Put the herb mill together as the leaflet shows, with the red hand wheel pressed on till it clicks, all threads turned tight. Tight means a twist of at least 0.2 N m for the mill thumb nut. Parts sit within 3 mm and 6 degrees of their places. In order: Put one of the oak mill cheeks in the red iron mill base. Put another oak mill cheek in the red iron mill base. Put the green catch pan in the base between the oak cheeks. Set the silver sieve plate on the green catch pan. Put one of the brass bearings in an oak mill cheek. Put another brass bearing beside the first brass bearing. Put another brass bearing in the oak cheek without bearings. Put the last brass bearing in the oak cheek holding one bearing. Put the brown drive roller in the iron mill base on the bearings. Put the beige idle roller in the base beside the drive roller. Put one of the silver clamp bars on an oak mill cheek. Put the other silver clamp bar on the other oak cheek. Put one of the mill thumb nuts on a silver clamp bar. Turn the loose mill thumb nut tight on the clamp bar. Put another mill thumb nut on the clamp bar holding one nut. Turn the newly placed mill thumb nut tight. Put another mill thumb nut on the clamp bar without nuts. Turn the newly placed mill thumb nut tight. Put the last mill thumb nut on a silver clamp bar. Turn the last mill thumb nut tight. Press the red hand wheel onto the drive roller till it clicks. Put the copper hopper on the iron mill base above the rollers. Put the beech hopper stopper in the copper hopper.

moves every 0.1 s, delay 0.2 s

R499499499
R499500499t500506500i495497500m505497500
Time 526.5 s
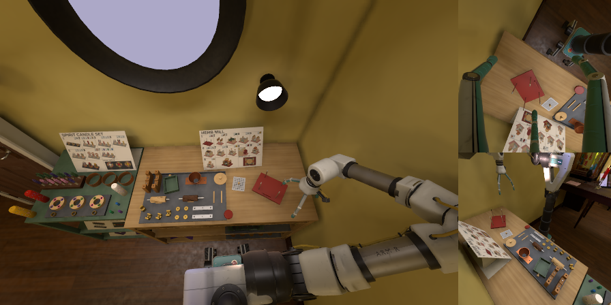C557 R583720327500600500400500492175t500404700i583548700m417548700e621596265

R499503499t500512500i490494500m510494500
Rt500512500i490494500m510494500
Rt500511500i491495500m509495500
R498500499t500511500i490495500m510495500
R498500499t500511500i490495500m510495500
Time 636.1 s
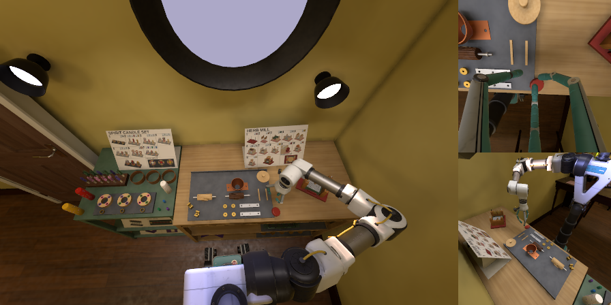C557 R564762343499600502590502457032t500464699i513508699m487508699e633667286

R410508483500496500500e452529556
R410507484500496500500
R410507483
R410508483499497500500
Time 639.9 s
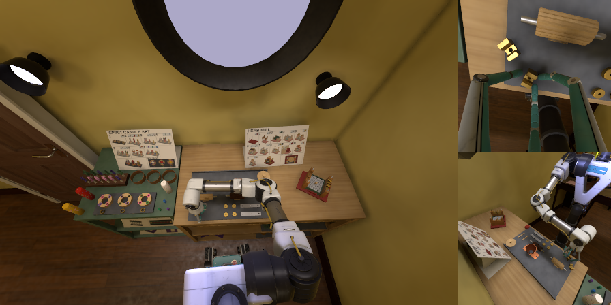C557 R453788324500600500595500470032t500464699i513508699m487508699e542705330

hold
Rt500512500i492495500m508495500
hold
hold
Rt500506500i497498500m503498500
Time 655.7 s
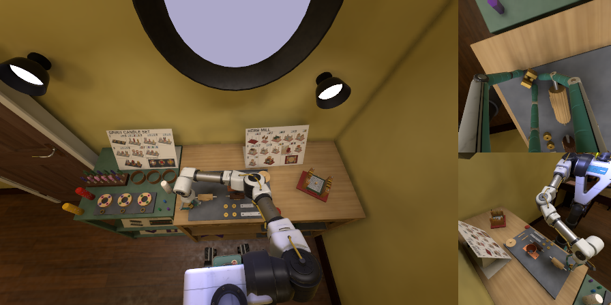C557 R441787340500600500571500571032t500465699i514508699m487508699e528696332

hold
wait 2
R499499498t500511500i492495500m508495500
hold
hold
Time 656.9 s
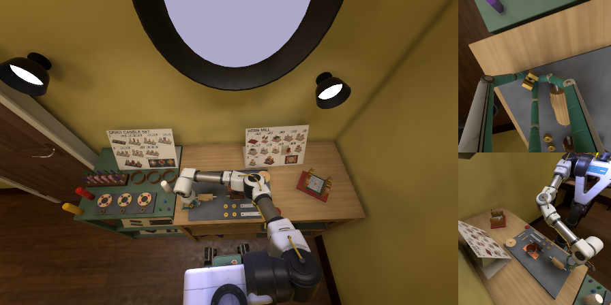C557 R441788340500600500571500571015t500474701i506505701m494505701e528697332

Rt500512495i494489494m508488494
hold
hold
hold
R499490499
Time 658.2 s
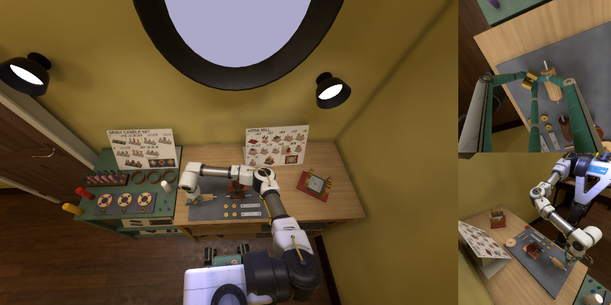C557 R453774342500600500576500565013t500473700i506503699m495503699e539691337

R587487517500522500500
R587488516499522499500
R587488517499523499500
R587488516499522499500
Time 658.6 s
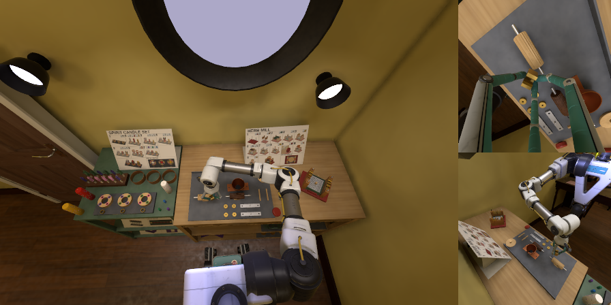C557 R478770347499600501588500547013t500473700i506503699m495503699e564689336

R587488517500522500500
R587488516500522500500
R587488516500522500500
R587488516500523499500
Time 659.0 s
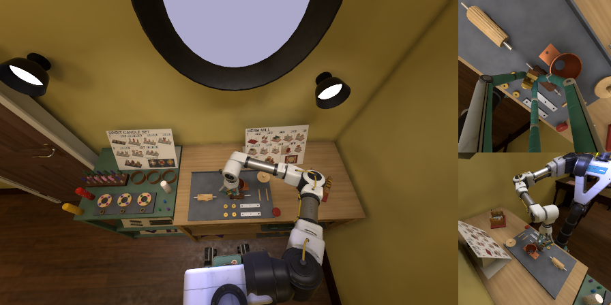C557 R505767353499600500597501525013t500473700i506503699m495503699e587685330

R587488517500523499500
R587488517499522499500
R587488517500522500500
R587488517500522500500
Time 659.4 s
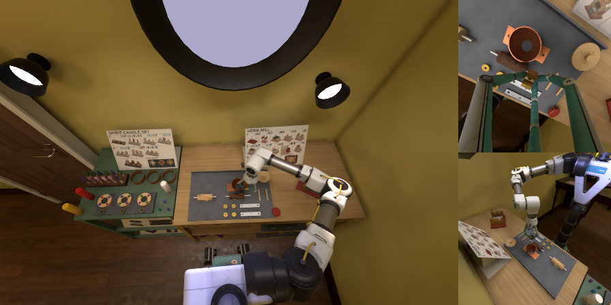C557 R531764358499600500600501501013t500473700i506503699m495503699e607680318

R588488517500522500500
R587487517500522500500
R587487517500522499500
R583488516500521499500
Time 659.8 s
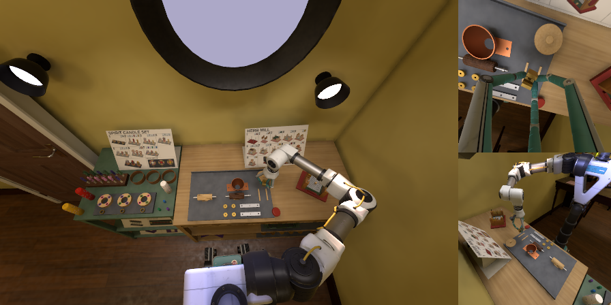C557 R558761364499600500597501478013t500473700i506503699m495503699e621674305

R579489515500520499500
R570489513500516500500
R563490511500513500500
R553491509501509500500
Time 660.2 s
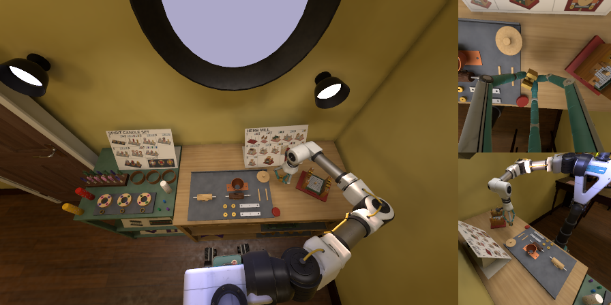C557 R584758369499600500590501457013t500473700i506503699m495503699e628670295

R544492508
R534494506501503499500
R525495504
R515496502
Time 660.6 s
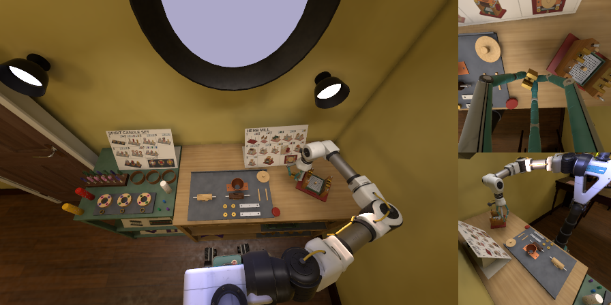C557 R599756372499600500586501449013t500473700i506503699m495503699e631667290

hold
hold
R500498499500500500500
R499498499
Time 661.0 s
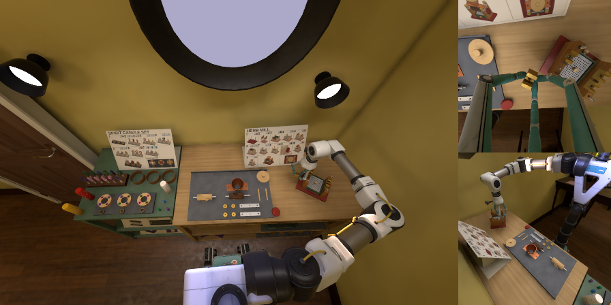C557 R605755374499600500585501447013t500473700i506503699m495503699e631667289

hold
hold
B499492500
B498479500
B497465500
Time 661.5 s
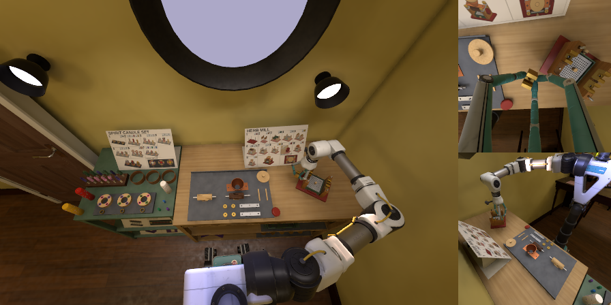C557 R606755374499600500585501447013t500473700i506503699m495503699e631667289

B497456500
B497455500
B497462500
B498477500
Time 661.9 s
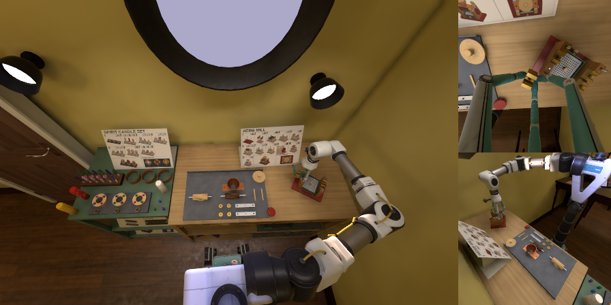C557 R610754374500600500585500447013t500473700i506503699m495503699e637667289

hold
hold
hold
hold
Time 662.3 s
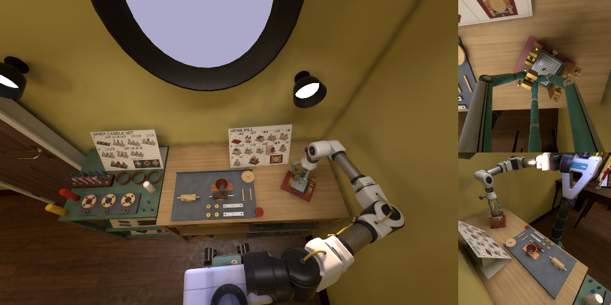C557 R602756374498600500585502447013t500473700i506503699m495503699e625667289

hold
hold
hold
hold
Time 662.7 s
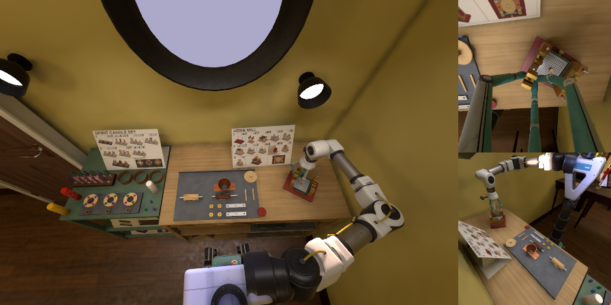C557 R605754374500600500585500448013t500473700i506503699m495503699e633667289

hold
hold
hold
R496505499499500501500 B500500500
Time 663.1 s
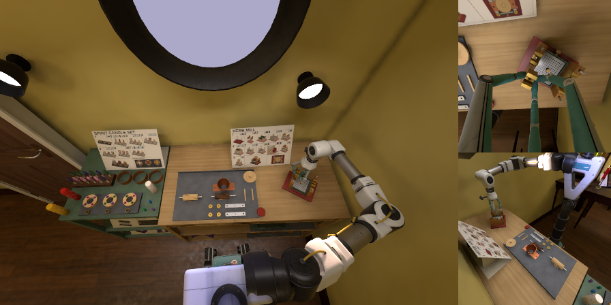C557 R605755374499600500585501447013t500473700i506503699m495503699e631667289

R496513499499500502500
R496519499498500502500
R498518499499500502500
R498512499
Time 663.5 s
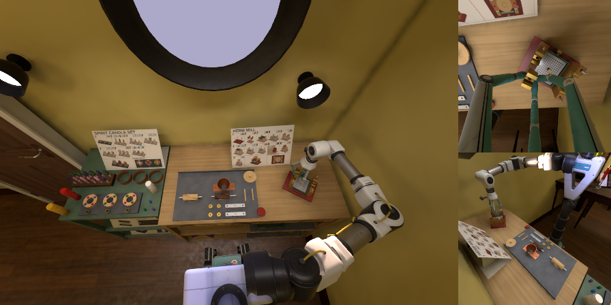C557 R605757374499600499585501447013t500473700i506503699m495503699e631668290

hold
hold
hold
hold
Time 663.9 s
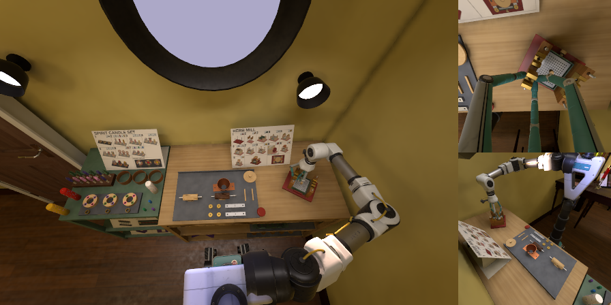C557 R605762374497600498585502447013t500473700i506503699m495503699e630669290

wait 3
R499497499
hold
hold
R499498499
R500501499
R500503500
R499505499499500500500
R499505499
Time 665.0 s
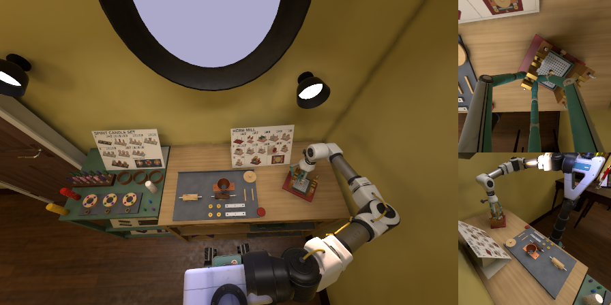C557 R605762374497600499585502447013t500473700i506503699m495503699e630669291

R498506498
R498506498
R498506497
R498506497
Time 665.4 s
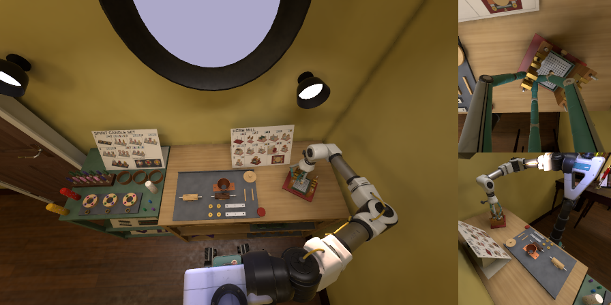C557 R605764374497600498585502447013t500473700i506503699m495503699e630670291

R498506497
R498506498
R499506498
R499506499
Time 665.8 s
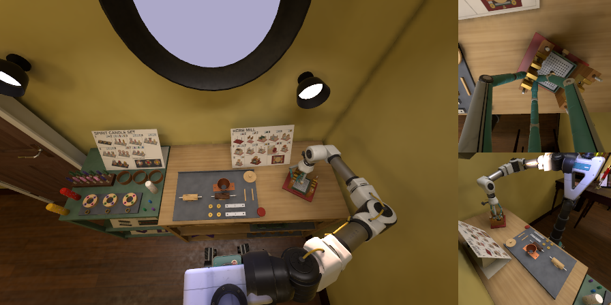C557 R605767373497600497585502447013t500473700i506503699m495503699e629671291

R499506499
R499506499
R499506499
R499505499
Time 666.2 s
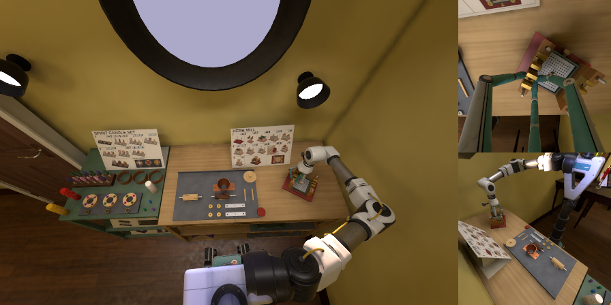C557 R605769373497600497585502447013t500473700i506503699m495503699e629672292

hold
hold
hold
hold
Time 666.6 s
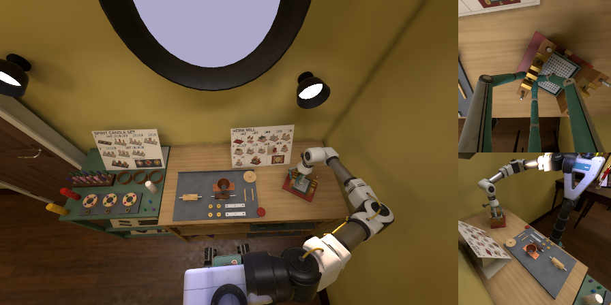C557 R605771374497600497585502447013t500473700i506503699m495503699e629673292

Rt500489500i509505500m491505500
Rt500485500i510506499m490506499
Rt500485499i509505498m491505498
Rt500493500i506504500m493504500
Rt500503500i500501501m499501501
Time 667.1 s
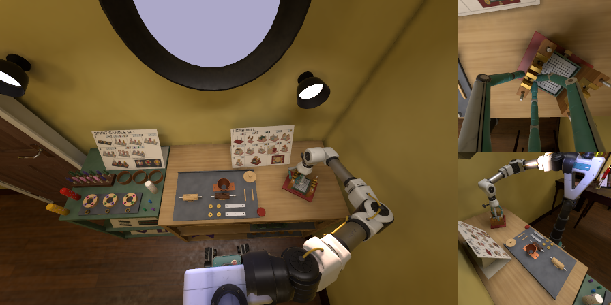C557 R605771374497600498585502447027t500465699i512505698m490506699e629673292

Rt500506500i498500502m501500502
Rt500506500
Ri498499501
Rm501499500
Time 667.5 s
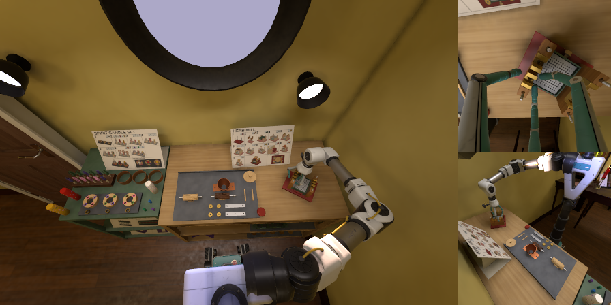C557 R605771374497600498585502447036t500461699i515509698m485509699e629673292

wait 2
R499491499
R499484499
R500477499
R500476499
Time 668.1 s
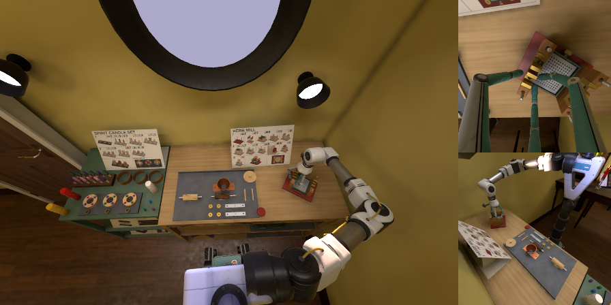C557 R605771374497600498585502447032t500464699i514508699m487508699e629673292

R500481499
hold
hold
hold
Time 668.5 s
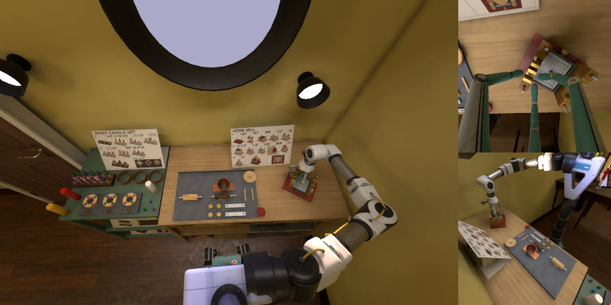C557 R605764374497600498585502447032t500464699i514508699m487508699e630671291

hold
R498491499t500507500i511507500m488507500
R496482499501499500500t500501500i516509500m483510500
R489472498501495500500t500494500i519511500m481511500
R479468496501491500500t500488500i515509500m485509500
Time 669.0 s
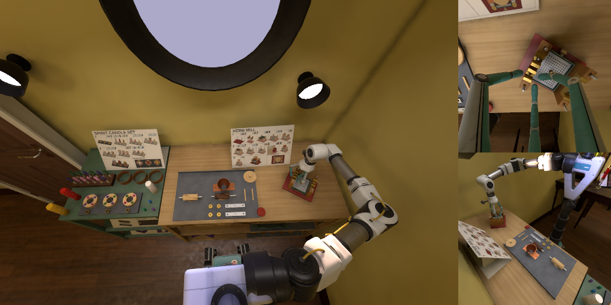C557 R605764374497600498585502447033t500466699i515509700m485509699e630670291

R462475493501482500500m491505500
R446487490501473500500
R433499488501466500500
R427506487501461500500
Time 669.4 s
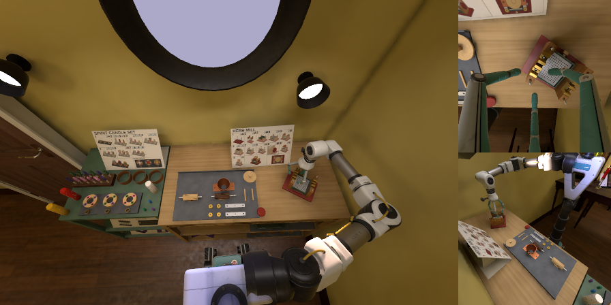C557 R600755373497600499589502454071t500458699i536521700m464521699e630668291

R424509486501459500500e485510523
R424511485501458500500
R423511486501458500500
R423512485501458500500
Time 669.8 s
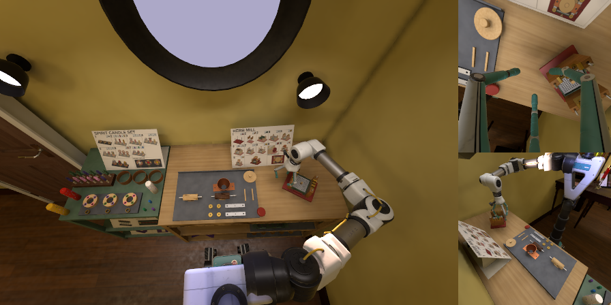C557 R580756370498600499600502491073t500457699i537522700m463522699e627671296

R423512486501459500500
R423511486501459500500
R424511486501459500500
R424511486501458500500
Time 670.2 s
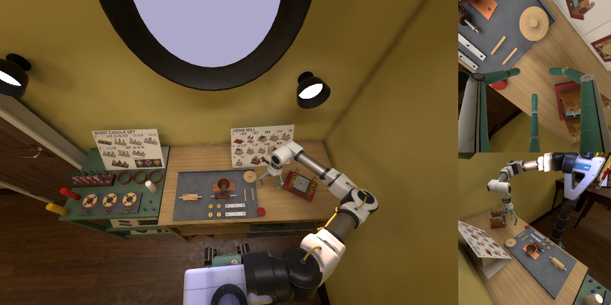C557 R557760366498600499594502535073t500457699i537522700m463522699e620675305

R424512485501458500500
R423511486501458500500
R423512485501458500500
R424511486501459500500
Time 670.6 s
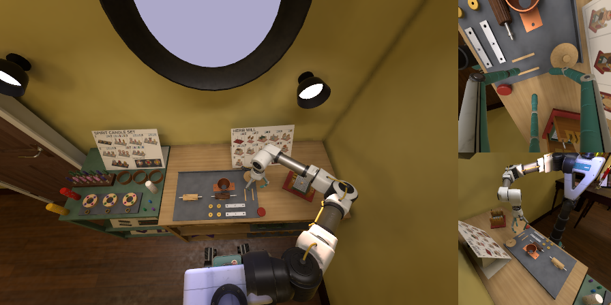C557 R534764362499600499570501572073t500457699i537522700m463522699e609680316

R427511486501460500500
R430510487501463500500
R436510488501468500500
R443509489500475500500
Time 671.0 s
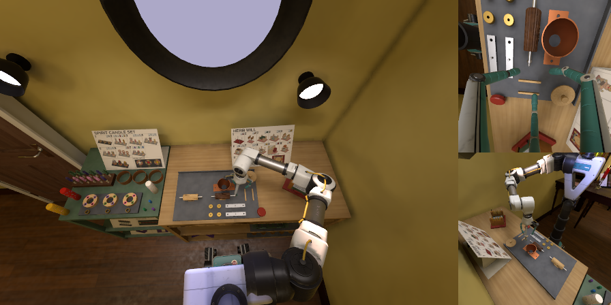C557 R511768358500600500532501595073t500457699i537522700m463522699e593684327

R454511491500482500500
R465514493500489500500
R478516495
R488516496
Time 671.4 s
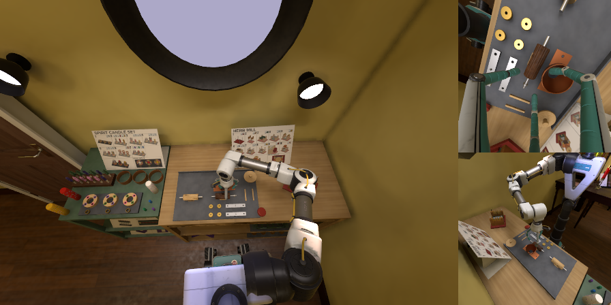C557 R493771355500600500502500600073t500457699i537522700m463522699e578687333

R495511498
R498506498
hold
R499500499
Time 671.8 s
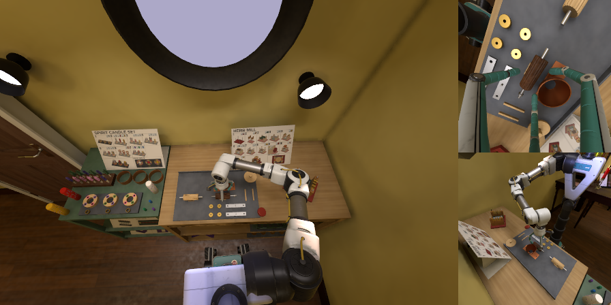C557 R488776354500600500497500600073t500457699i537522700m463522699e573690334

hold
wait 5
R501504500
R502510500
R502516500
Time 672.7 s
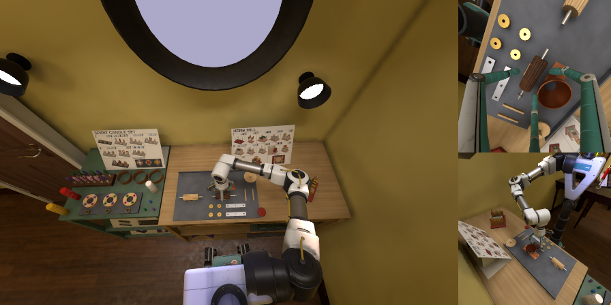C557 R488777354500600500497500600073t500457699i537522700m463522699e573690333

R500519500
R498519501
R496517501501499500500
R497511501
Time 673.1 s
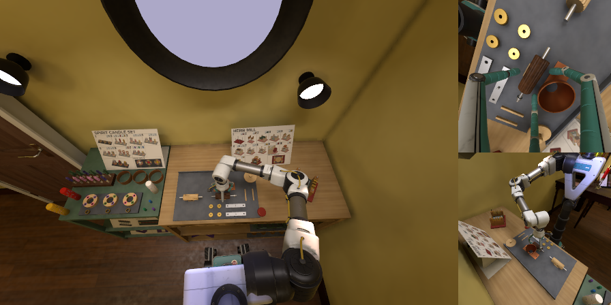C557 R489782355500600500497500600073t500457699i537522700m463522699e573691333

hold
hold
hold
hold
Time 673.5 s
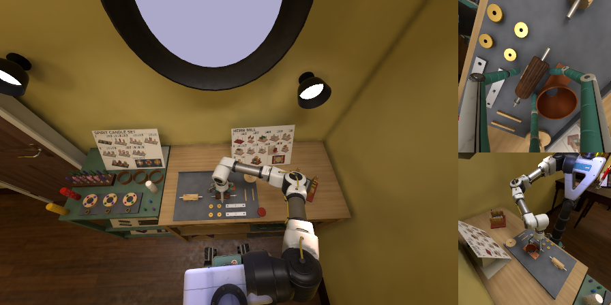C557 R488785355500600500497500600073t500457699i537522700m463522699e572693332

Rt500512500i490494500m510494500
Rt500515501
Rt500515500m509495500
Rt500515500m510496500
Rt500516499i498498500m512495499
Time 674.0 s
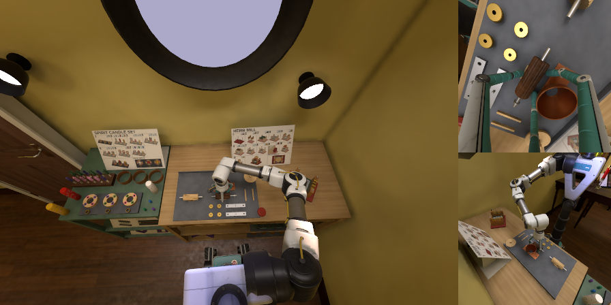C557 R488786355500600500497500600054t500468700i529517700m470516700e572693332

Rt500518498i497497500m513494499
Rt500522495i496495499m512493497
Rt500524494i496492499m508491497
Rt500524493i495490498m504489496
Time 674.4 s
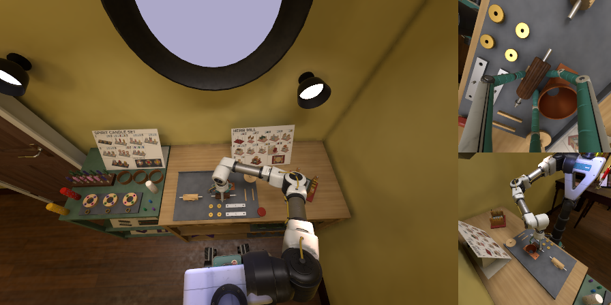C557 R488785355500600500497500600048t500472702i528518700m476518700e572693333

Ri495488497m500487496
hold
hold
hold
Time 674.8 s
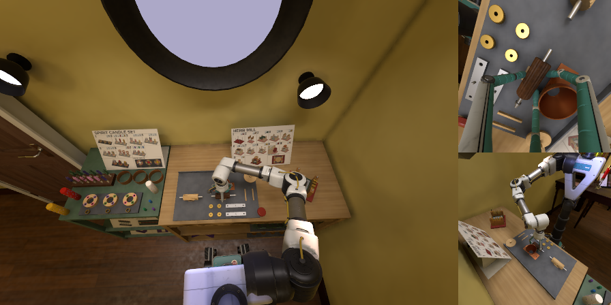C557 R488786355500600500496500600047t500472701i527518699m476517698e572694333

R500491499
R501481496
R503467493500502499500
R505456488500506499500t500509497i501495501m496497503
R512445486500515500500t500513495i501492501m494494503
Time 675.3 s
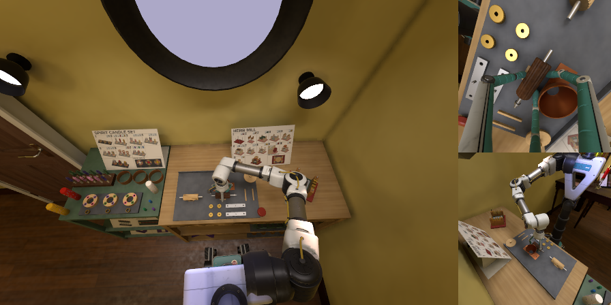C557 R488784355500600500496500600047t500473701i526519699m475517698e572693332

R520441487500524500500t500516494i502488501m494491503
R530445491500533500500t500520494i501484500m495488502
R539455495499539500500t500522494i500481498m497485499
R545468501499542500500t500521495i498480496m498482496
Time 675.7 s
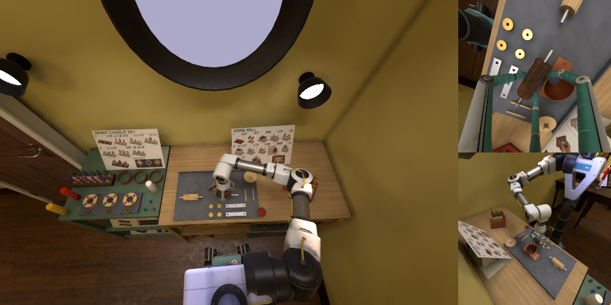C557 R492770352500600501508499600050t500474699i528520701m472519701e578687333

R550478505499543499500
R553487508500544499500
R554491509500544499500
R555493510500544500500
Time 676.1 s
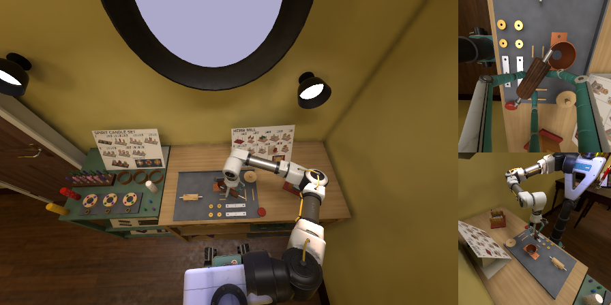C557 R504758351499600500549500587050t500472700i527517700m471516701e590682329

R555494510500544500500
R555494511500544499500
R555494511500544499500
R555494511500544499500
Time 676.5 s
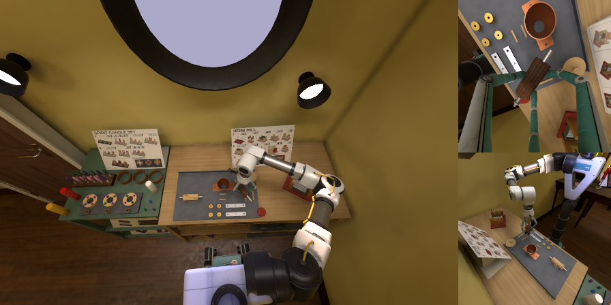C557 R521756355500600500583500556050t500471700i527517700m471515700e603681321

R555494511500544499500
R555494510500543499500
R555494510500543499500
R555494511501543500500
